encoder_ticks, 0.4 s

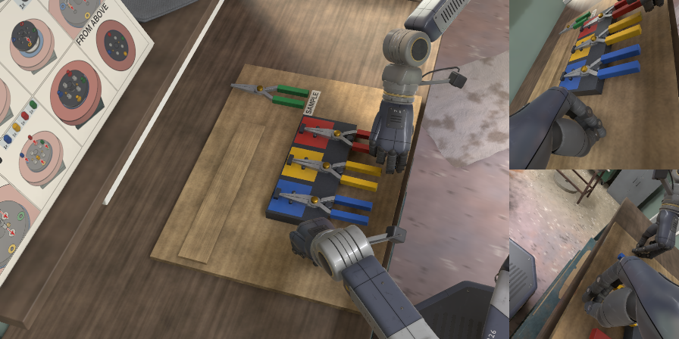R joints 52 94 -109 117 112 -41 -46, 327 -80 44, 0 0 -100, -8 100 0, 0, tips 15 42 124, 24 50 125, 6 50 125, -10 41 60, -22 40 54. L joints 71 76 -102 114 79 -48 -12, 412 163 24, 2 -1 -100, -58 81 -2, 0, tips 14 -48 122, 22 -44 123, 6 -48 123, -10 -42 57, -22 -41 52. Torso joints 496. Base. Camera 267 815 1094, 24 -59 -77, -95 -32 -5
2643,3119,811,3378,3323,1576,1529,0,15,42,124,24,50,125,6,50,125,-10,41,60,-22,40,54,2852,2911,891,3343,2949,1503,1911,0,14,-48,122,22,-44,123,6,-48,123,-10,-42,57,-22,-41,52,496,0,0,2048

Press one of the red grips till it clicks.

2733,3167,775,3433,3285,1661,1637,1,15,44,123,23,48,125,6,49,125,-11,41,59,-21,40,54,2848,2895,867,3328,2936,1511,1903,0,22,-83,98,17,-29,114,4,-30,112,-11,-42,57,-21,-41,52,495,0,0,2048
